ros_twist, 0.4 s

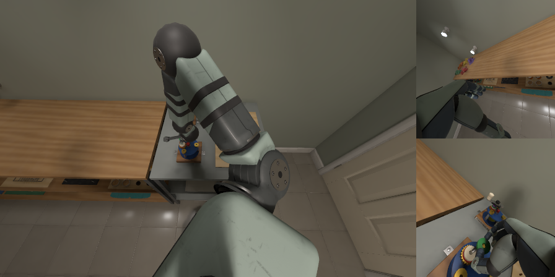R 446 -306 148, 19 18 -97, 67 -74 0, 12, tips 14 21 90, 14 55 91, 5 36 56, -8 35 50. L 511 279 422, 0 0 -100, -100 0 0, 81, tips 13 10 103, 18 -89 104, 3 -89 105, -11 -90 102. Base. Head -54 55. Camera 97 -56 733, 33 -46 -82, -81 -59 0

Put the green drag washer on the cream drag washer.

right_twist: {linear: {x: 0.003, y: 0.003, z: -0.007}, angular: {x: 0.00, y: 0.00, z: 0.00}}
right_gripper: {position: 0.010}
right_thumb: {thumb_x: 0.000, thumb_y: 0.000, thumb_z: 0.000}
right_index: {index_x: 0.000, index_y: 0.000, index_z: 0.000}
right_middle: {middle_x: 0.000, middle_y: 0.000, middle_z: 0.000}
right_ring: {ring_x: 0.000, ring_y: 0.000, ring_z: 0.000}
left_twist: {linear: {x: 0.000, y: -0.001, z: 0.000}, angular: {x: 0.00, y: 0.00, z: 0.00}}
left_gripper: {position: 0.081}
left_thumb: {thumb_x: 0.000, thumb_y: 0.000, thumb_z: 0.000}
left_index: {index_x: 0.000, index_y: 0.000, index_z: 0.000}
left_middle: {middle_x: 0.000, middle_y: 0.000, middle_z: 0.000}
left_ring: {ring_x: 0.000, ring_y: 0.000, ring_z: 0.000}
cmd_vel: {linear: {x: 0.000, y: 0.000}, angular: {z: 0.000}}
head: {pan: 0.00, tilt: 0.00}
